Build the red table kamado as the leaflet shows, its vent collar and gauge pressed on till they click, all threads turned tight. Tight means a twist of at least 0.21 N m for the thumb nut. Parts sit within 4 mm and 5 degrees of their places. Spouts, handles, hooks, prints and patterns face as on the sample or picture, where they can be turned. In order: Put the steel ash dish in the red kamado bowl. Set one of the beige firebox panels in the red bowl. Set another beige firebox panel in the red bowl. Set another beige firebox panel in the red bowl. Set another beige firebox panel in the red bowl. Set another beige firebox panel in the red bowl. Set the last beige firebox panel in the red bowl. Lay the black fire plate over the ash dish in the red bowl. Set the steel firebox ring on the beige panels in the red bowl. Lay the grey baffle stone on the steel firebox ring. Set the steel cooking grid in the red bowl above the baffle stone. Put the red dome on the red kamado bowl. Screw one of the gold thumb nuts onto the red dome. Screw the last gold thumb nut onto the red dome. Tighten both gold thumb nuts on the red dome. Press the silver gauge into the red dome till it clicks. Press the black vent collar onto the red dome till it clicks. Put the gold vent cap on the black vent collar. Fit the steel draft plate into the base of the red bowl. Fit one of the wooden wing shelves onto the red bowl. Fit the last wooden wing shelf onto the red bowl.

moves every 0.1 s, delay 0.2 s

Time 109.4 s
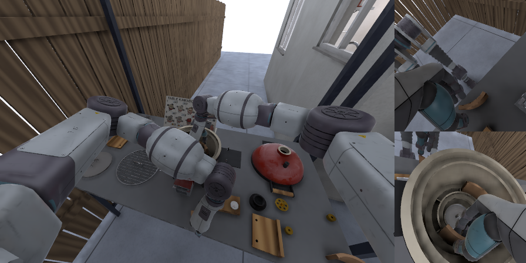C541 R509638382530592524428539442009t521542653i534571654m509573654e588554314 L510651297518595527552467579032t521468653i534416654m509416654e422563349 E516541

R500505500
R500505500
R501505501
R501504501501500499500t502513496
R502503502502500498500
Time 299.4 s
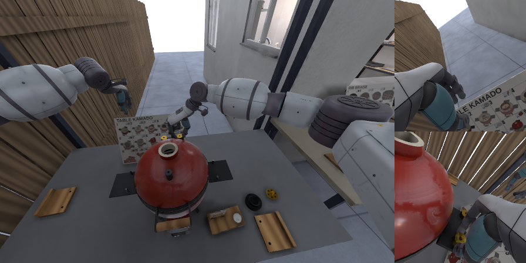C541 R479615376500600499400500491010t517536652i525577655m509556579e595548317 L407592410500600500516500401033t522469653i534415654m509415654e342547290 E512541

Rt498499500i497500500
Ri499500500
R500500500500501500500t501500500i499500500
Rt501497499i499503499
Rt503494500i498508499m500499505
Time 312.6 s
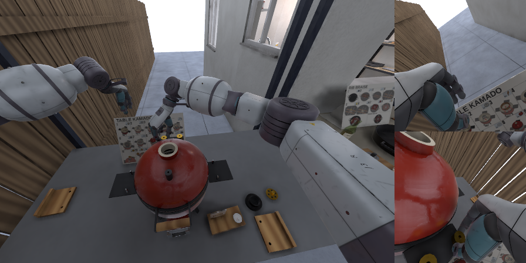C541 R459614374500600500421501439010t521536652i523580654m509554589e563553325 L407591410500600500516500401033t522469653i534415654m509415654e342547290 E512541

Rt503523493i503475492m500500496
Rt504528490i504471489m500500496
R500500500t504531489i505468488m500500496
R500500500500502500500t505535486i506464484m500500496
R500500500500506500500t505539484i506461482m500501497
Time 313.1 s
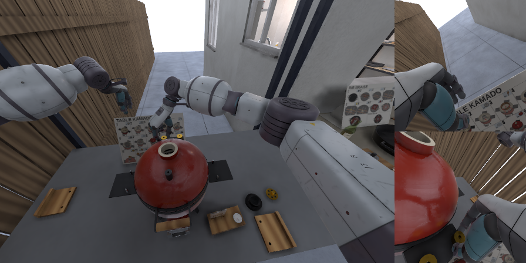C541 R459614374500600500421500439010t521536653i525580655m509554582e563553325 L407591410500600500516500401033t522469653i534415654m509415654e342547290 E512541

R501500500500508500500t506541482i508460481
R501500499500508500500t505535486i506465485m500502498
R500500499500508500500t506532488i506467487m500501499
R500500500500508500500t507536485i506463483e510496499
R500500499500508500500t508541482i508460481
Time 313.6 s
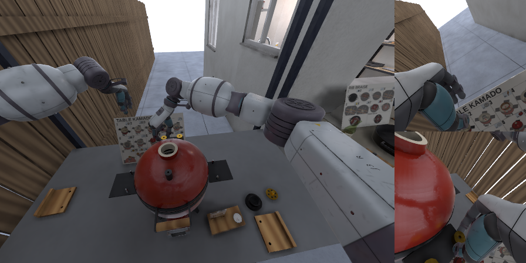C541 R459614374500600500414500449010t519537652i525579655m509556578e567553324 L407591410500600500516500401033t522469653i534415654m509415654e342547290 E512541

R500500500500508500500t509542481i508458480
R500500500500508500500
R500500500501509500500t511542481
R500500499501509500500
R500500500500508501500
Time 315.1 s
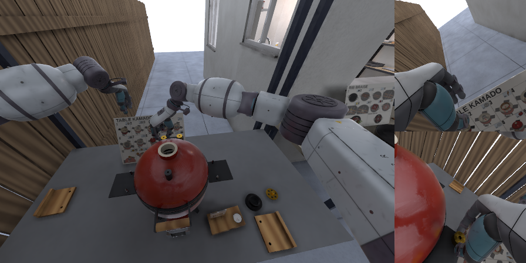C541 R459614374500600500402500478009t516537652i525578654m509556578e577550323 L407591409500600500516500401033t522469653i534415654m509415654e342547290 E512541

R500500500500509500500t518543480i506460480
R500500500500507500500
R500499500500505500500
R500500500500500500500t520543480
hold
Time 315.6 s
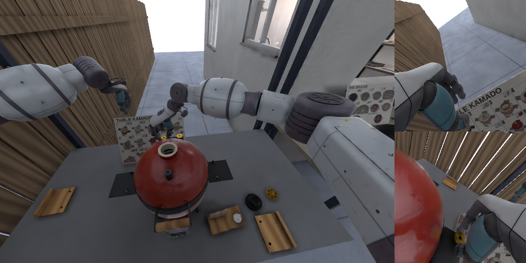C541 R459614374500600500401500489009t515537652i525578654m509556578e579548322 L407591409500600500516500401033t522469653i534415654m509415654e342547290 E512541

hold
hold
Rt521544480i507461481
Rt519540484i505464483
Rt509519495i502483495
Rt498500499i501500500
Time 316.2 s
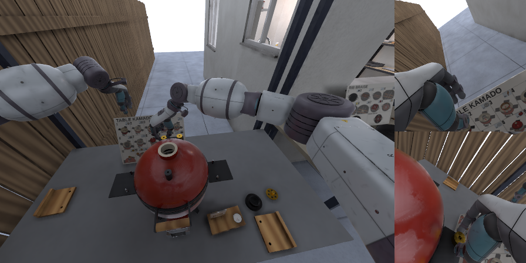C541 R459614374500600500401500488010t517537652i525578654m509556578e579548322 L407591409500600500516500401033t522469653i534415654m509415654e342547290 E512541

hold
R500500500t499500500i500501500
hold
Rt500500499i500501500
Rt501495500i499506500m500499502
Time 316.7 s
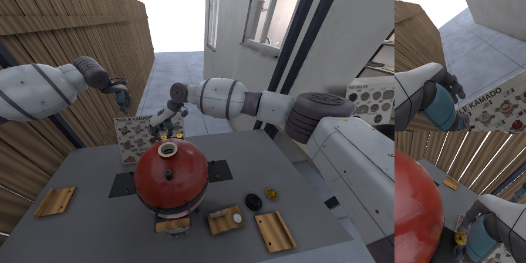C541 R459614374500600500401500488014t516534652i525580655m509556578e579548322 L407591409500600500516500401033t522469653i534415654m509415654e342547290 E512541

Rt503494500i497508500m500499507
Rt504495501m500501508
Rt504499501i499502500m500500507
Ri500499500m500500507
Rt501502500m500500503
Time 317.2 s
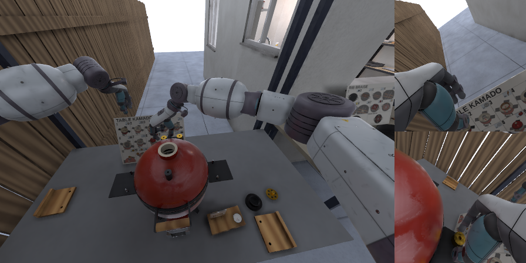C541 R459614374500600500401500489023t519528653i522588655m509556585e580548322 L407591409500600500516500401033t522469653i534415654m509415654e342547290 E512541

Rm500500503
Rm500500502
R500500500500498500500
R500500500500496500500m500500502
R500500500500492500500m500499502
R500499499500488500500
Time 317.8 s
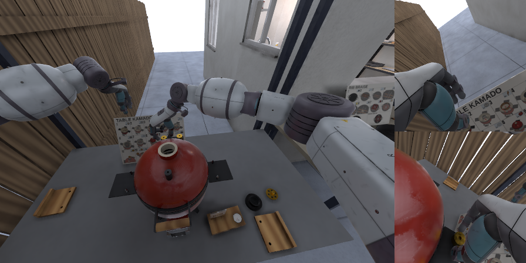C541 R459614374500600500401500487021t521530653i523587655m509555591e579548322 L407591409500600500516500401033t522469653i534415654m509415654e342547290 E512541

R500500500500486500500
R500500500500484500500e484503503
R500500500500483499500
R500499500500483499500
R499501499500485499500
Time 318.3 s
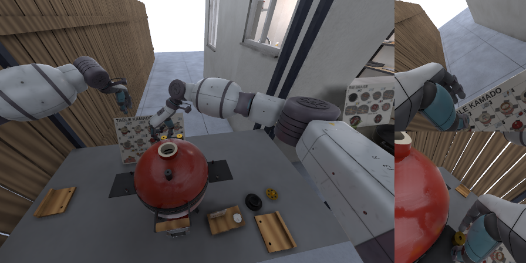C541 R459614374500600501407500463020t521530653i523587655m509554593e574552323 L407591409500600500516500401033t522469653i534415654m509415654e342547290 E512541

R500501500500487499500
R500500500500489500500
R500499500500492500500
hold
hold
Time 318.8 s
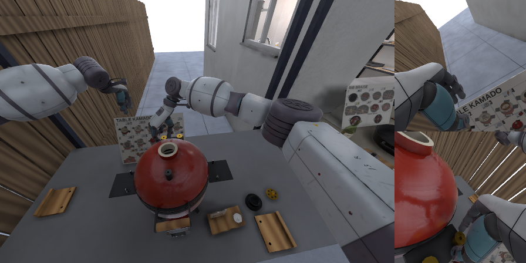C541 R459614374500600501419500441020t521530653i523587655m509554593e566554324 L407591409500600500516500401033t522469653i534415654m509415654e342547290 E512541

hold
Rt500501500i500498500
Rt500504500i500495500
hold
Rt500504500i500495500
Rt500503500i500495500
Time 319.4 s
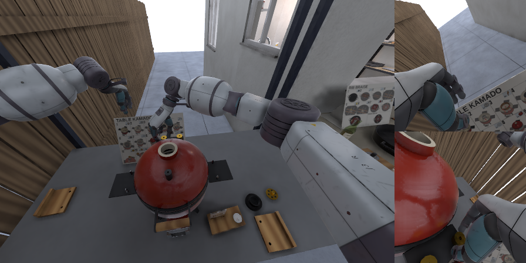C541 R459614374500600501421500439016t521532653i523584655m509554593e564553325 L407591409500600500516500401033t522469653i534415654m509415654e342547290 E512541

Rt500499500i501495500
Rt501511498i502489497m500500499
Rt503528491i505473490m500500496
Rt506543482i508459480
Rt506544480i508459479m500500496
Rt506545480i508457478m500500496
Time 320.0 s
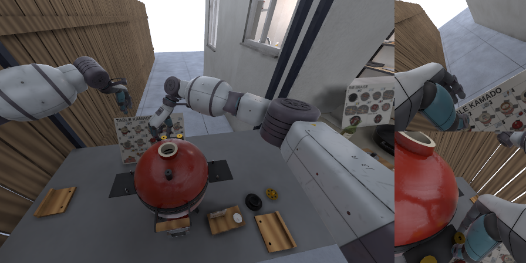C541 R459614374500600501420500439011t521535653i524579655m509554592e564553325 L407591409500600500516500401033t522469653i534415654m509415654e342547290 E512541

Rm500500496
Rm500500496
Rm500500496
hold
Rm500500496
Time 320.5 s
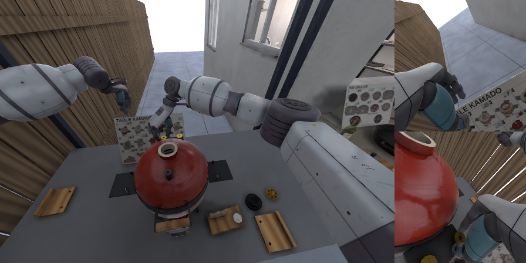C541 R459614374500600501420500439010t521536653i523578654m509554585e564554325 L407591409500600500516500401033t522469653i534415654m509415654e342547290 E512541

hold
R500500500500504500500
R500500500500507500500t507544480m500501498e508496500
R501500500500508500500
R500500500500508500500
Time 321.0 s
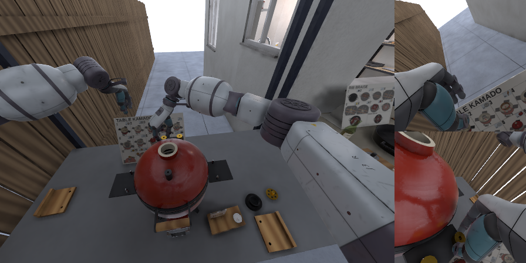C541 R459614374500600501419500441010t521536653i524578654m509554580e565554325 L407591409500600500516500401033t522469653i534415654m509415654e342547290 E512541

R500500500500508500500
R500500500500509500500
R500500500500509500500
R500500500500508500500
R500500500500508500500
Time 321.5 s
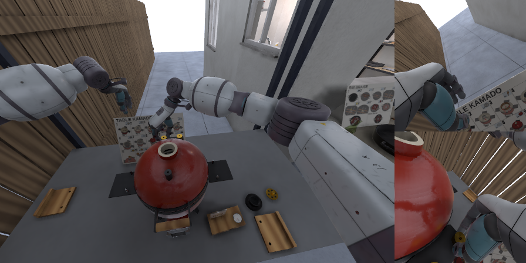C541 R459614373501600500411501454010t520536653i524578654m509555579e570552324 L407591409500600500516500401033t522469653i534415654m509415654e342547290 E512541

R500500500500508500500
R500500500500508501500e510495499
R500500500500508501500
R500500500500509500500
R500500500500508500500
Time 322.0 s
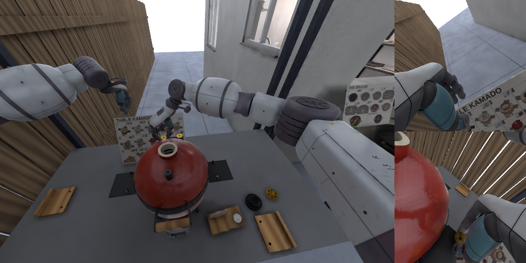C541 R459614373500600500405500468010t520536653i524578654m509555579e574551323 L407591409500600500516500401033t522469653i534415654m509415654e342547290 E512541

hold
Rt510544480i508457479
hold
hold
R500500500500501500500
R500500500500504500500
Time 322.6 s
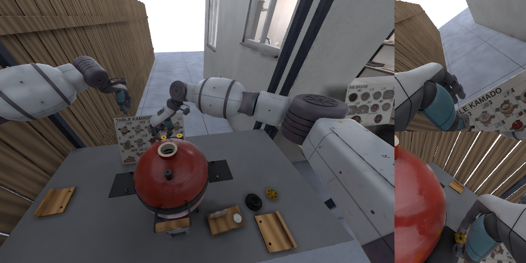C541 R459614373500600500403500478010t519536653i524578655m509555579e577550323 L406591409500600500516500401033t522469653i534415654m509415654e342547290 E512541

R500500500500507500500
R500500500500509500500
R500500500500509500500
R500499501501509500500t513544480
R500499501501508500500
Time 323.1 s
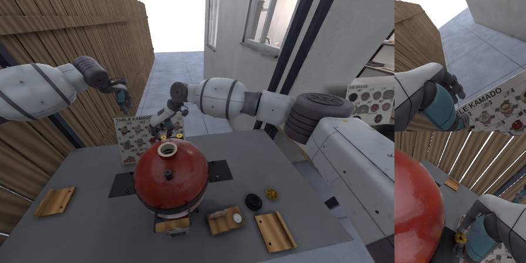C541 R459614373500600500401500487010t517537652i525578655m509555579e579549322 L406591409500600500516500401033t522469653i534415654m509415654e342547290 E512541

hold
hold
Rt515544480
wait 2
Rt516545480i508458479
hold
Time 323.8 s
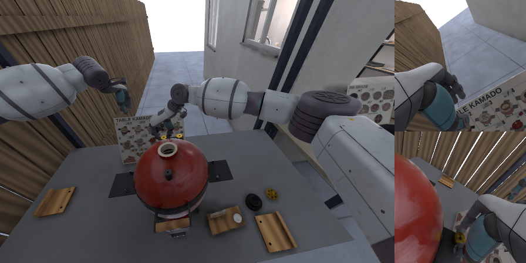C541 R459614373500600501400500495010t517537652i525578655m509555579e582547322 L406591409500600500516500401033t522469653i534415654m509415654e342547289 E512541

hold
hold
R500499498500502499500
R500499498499505500500e502492499
R500499498499507500500
R500499498500508500500
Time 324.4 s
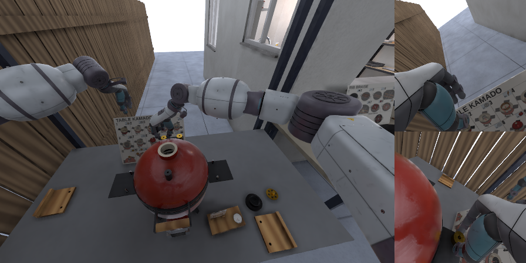C541 R459614374500600501400500496010t519537653i523578654m509555579e581546321 L407591409500600500516500401033t522469653i534415654m509415654e342547289 E512541

R500499497500509500500
R500499497500509500500
R500499498500508500500t516545479i509459480
hold
R500499498
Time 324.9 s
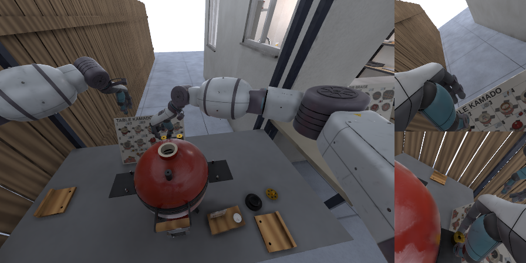C541 R459614374500600500400500509010t518537652i523578654m509555579e583543321 L407591410500600500516500401033t522469653i534415654m509415654e342547290 E512541

hold
hold
R500499498500502500500
R500499498500505500500
R500499498500508499500t518545479
R499499498500509499500
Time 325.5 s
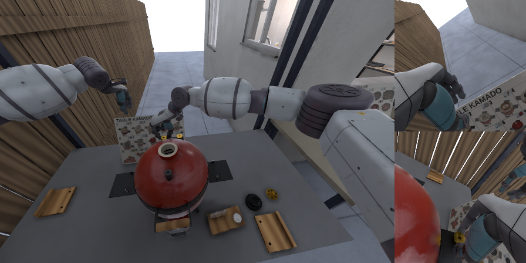C541 R459614374500600500401500513010t518537652i523578654m509555579e584542321 L407591410500600500516500401033t522469653i534415654m509415654e342547290 E512541

R499499498500509500500e502484500
R500499498500509500500
R500499498500508500500
R500499499500506500500
hold
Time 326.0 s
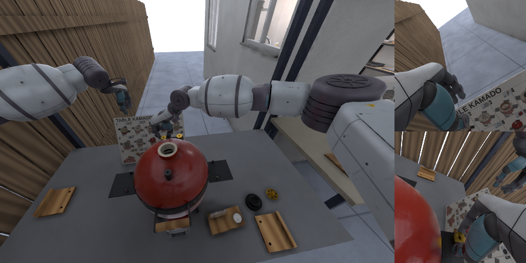C541 R459614374500600500404500526010t520537653i523578654m509555579e585536321 L407591409500600500516500401033t522469653i534415654m509415654e342547289 E512541

hold
R500500500500500500500
hold
hold
hold
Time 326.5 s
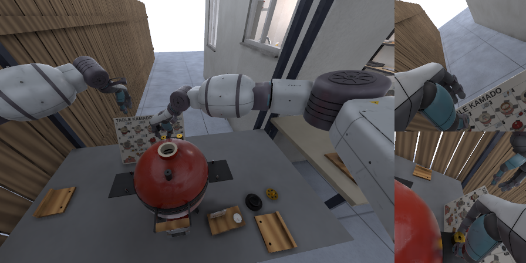C541 R459614374500600500404500530010t520536653i523578654m509555579e585535321 L407591409500600500516500401033t522469653i534415654m509415654e342547289 E512541

hold
Rt510527491i504476491
Rt501503500i500498500
Rt500499500i500501500
hold
Rt501500499i500500499
Rt501500500i500500499
Rt501496500i499504500
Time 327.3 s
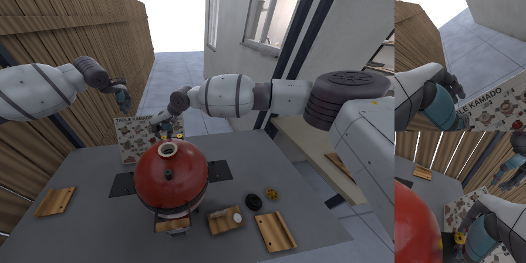C541 R459614374500600500405500530014t519534653i523581655m509555579e585535321 L407591409500600500516500401033t522469653i534415654m509415654e342547290 E512541

Rt502492500i499509500m500499506
Rt502491500i499511500m500498509
Rt501495500i499506500m500498509
Rm499500508
Ri500499500
Rt500501500m500501503
